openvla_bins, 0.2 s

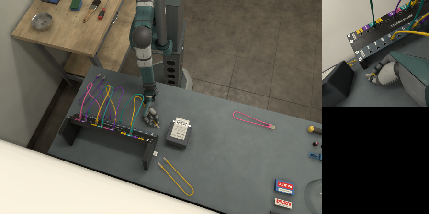R -29 99 1302, 61 79 5, -78 60 -19, 1, tips 16 35 124, 16 59 125, 6 45 64. Base. Camera 2090, -5 -38 -93

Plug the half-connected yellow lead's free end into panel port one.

127 125 123 128 128 128 1 128 128 128 128 128 128 128 128 128 128 128 128
